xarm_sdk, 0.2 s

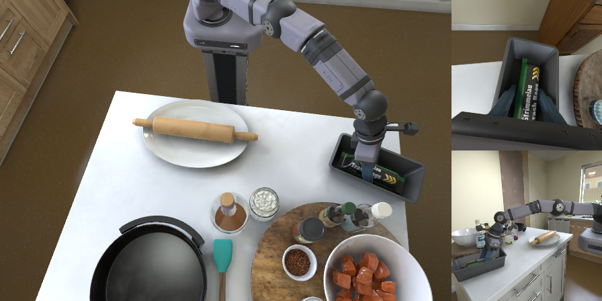R 515 556 27, 24 39 -89, 94 -31 12, 60. Camera 823 201 807, -37 -11 -92, -16 99 -5
arm.set_servo_cartesian([515.4, 556.3, 26.9, 172.5, -26.2, 75.0])
arm.set_gripper_position(396)

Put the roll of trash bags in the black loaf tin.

arm.set_servo_cartesian([513.6, 556.9, 44.4, 172.4, -26.2, 75.1])
